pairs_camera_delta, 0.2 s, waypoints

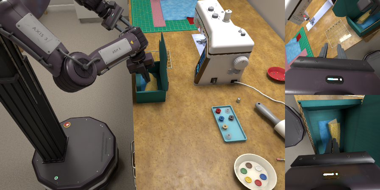R 22 -73 1003, 32 64 70, 95 -26 -18, 2. L -67 -312 1057, 72 45 53, -44 89 -14, 30. Base. Camera 1484, -3 -69 -72

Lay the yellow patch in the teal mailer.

R: position x=-13 y=+11 z=+10 rotation rx=-0.7 ry=-6.0 rz=+6.4 grip=+1 | L: position x=+1 y=+0 z=+0 rotation rx=+0.1 ry=+0.0 rz=+0.0 | base forward=+0 left=+0 turn_left=+0.0
